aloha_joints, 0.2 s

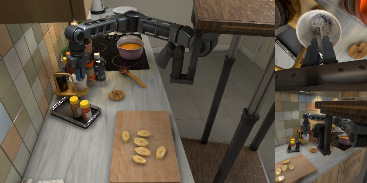R joints 25 94 -85 87 94 -90 -82, 895 177 1025, 4 7 -100, -58 -81 -8, 14. Torso joints 305. Camera 460 970 1604, 14 -78 -62, -98 -17 0
[0.442, 1.640, -1.487, 1.526, 1.633, -1.575, -1.436, 0.14, 0.305]

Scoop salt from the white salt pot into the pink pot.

[0.439, 1.664, -1.471, 1.532, 1.640, -1.600, -1.434, 0.18, 0.304]
